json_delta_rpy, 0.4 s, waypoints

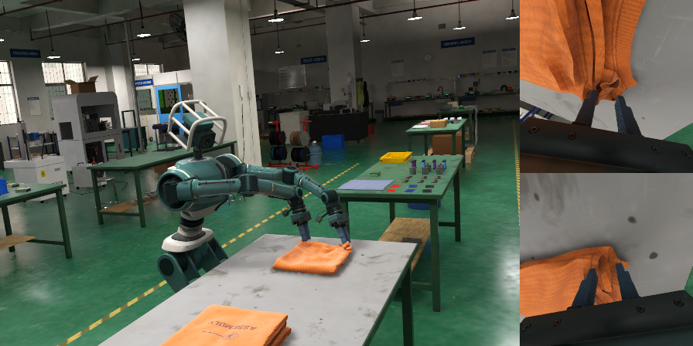R 478 134 843, 26 -13 -96, 6 99 -12, 31. L 667 131 841, 40 -28 -87, 13 96 -25, 30. Base. Camera 1286 -1820 1512, -45 88 -16, 89 45 -9

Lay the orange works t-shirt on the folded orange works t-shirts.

{"right": {"position": {"x": 0.3, "y": 5.4, "z": 14.7}, "rotation": {"roll": 0.5, "pitch": 0.3, "yaw": -0.1}}, "left": {"position": {"x": -1.8, "y": 5.1, "z": 18.7}, "rotation": {"roll": 1.8, "pitch": 0.8, "yaw": 0.6}}, "base": {"forward": 0.0, "left": -0.2, "turn_left": 0.0}}
